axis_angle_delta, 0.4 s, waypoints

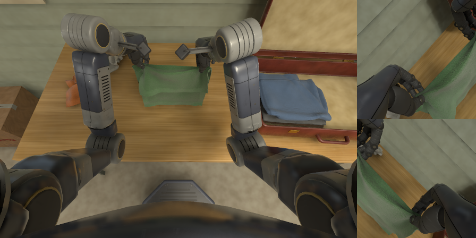R 501 -73 1082, 9 2 -100, 98 19 9, 3, tips 14 37 124, 18 55 126, 4 57 125, -13 50 122, -28 51 110. L 516 121 1084, 8 -4 -100, -94 32 -9, 3, tips 18 -38 123, 25 -56 126, 4 -55 124, -13 -49 122, -27 -51 109. Base. Head 0 63. Camera 97 0 1496, 45 0 -89, 0 -100 0

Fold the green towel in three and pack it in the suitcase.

right position: -1.8 2.6 3.0; rotation: -0.04 -0.07 -1.00 7.0; gripper: 0.0; thumb: 0.5 3.1 -1.4; index: 0.2 -2.0 -0.8; middle: 0.1 -0.8 -0.4; ring: 0.0 -0.1 0.0; little: 0.0 0.0 0.0
left position: 0.8 2.3 2.9; rotation: 0.00 -0.07 -1.00 6.6; gripper: 0.0; thumb: 0.0 -2.6 -1.2; index: -0.5 1.9 -0.8; middle: 0.0 0.6 -0.3; ring: 0.0 0.0 0.0; little: 0.0 0.0 0.0
base: 0.0 0.0 0.0
